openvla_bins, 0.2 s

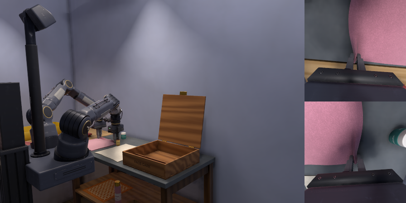R -260 289 1742, 2 99 11, 67 -9 73, 12. L -414 276 1886, 2 99 11, -67 9 -74, 9. Base. Camera 494, -3 -99 -12

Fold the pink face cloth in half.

129 128 129 126 128 128 13 128 128 129 127 128 128 9 128 128 128
